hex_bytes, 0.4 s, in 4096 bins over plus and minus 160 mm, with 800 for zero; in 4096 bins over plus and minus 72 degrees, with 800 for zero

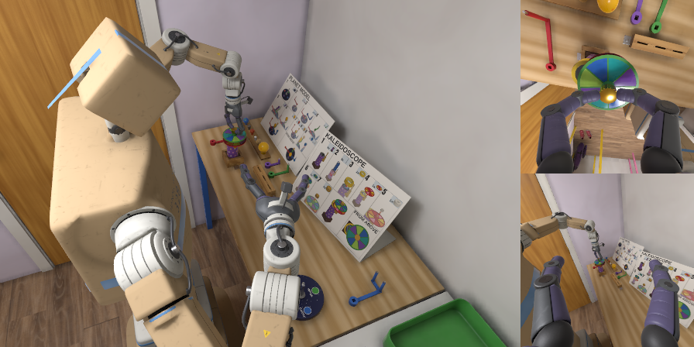R 46 566 574, -2 7 100, 98 21 0, 126, tips 0 -74 146, 0 74 147. L -90 897 1164, 0 100 0, 58 0 -81, 20, tips 0 20 130, 0 -17 130. Base. Camera 1098, 1 70 71, 100 -2 0

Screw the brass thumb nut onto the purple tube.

8008008008008008000008008008008008008007F580A80C7FE80147ABA780087C80680075D811800800800
